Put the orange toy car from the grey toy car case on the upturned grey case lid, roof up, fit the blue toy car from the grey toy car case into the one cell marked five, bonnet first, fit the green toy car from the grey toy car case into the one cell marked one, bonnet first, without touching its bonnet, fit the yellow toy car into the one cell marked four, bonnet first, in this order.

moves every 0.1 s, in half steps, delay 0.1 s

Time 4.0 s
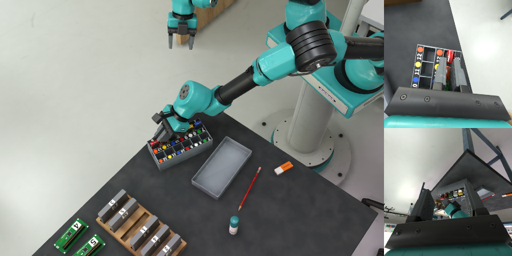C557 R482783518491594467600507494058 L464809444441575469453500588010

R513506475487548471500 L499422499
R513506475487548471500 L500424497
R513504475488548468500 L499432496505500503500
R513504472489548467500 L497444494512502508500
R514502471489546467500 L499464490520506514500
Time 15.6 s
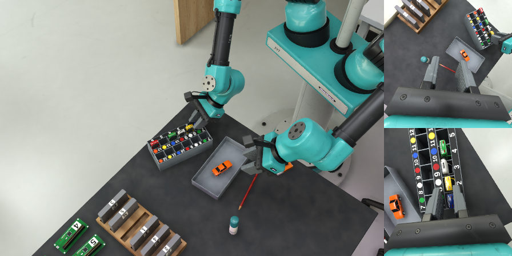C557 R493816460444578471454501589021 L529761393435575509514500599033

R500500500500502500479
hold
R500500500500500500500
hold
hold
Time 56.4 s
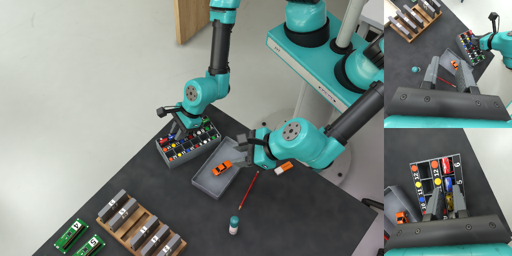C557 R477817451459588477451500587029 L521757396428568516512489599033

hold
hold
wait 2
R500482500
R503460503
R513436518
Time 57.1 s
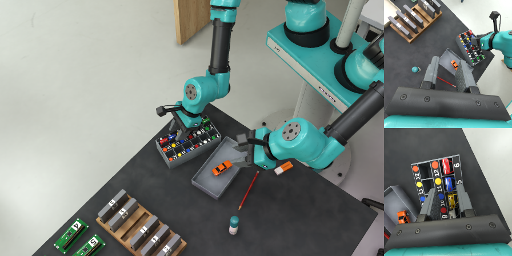C557 R477813451459588477451500587033 L521757396428568516512489599033

R525420531
R535414542
R537420545
R529442536
R519464524
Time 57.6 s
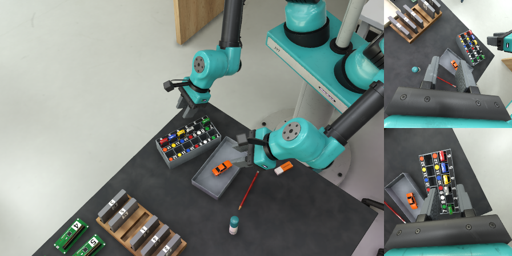C557 R486792461459588477451500587033 L521756396428568516512489599033

R509486510
R503496503
hold
hold
hold
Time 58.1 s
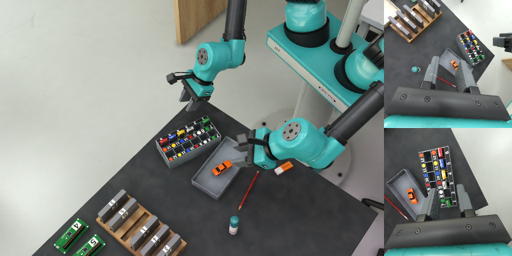C557 R487790462459588477451500587033 L521757396428568516512489599033

hold
hold
hold
hold
hold
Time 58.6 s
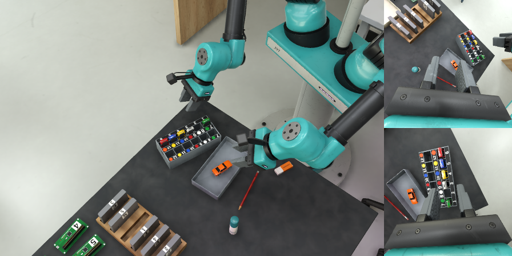C557 R487790462459588477451500587033 L521757396428568516512489599033

done
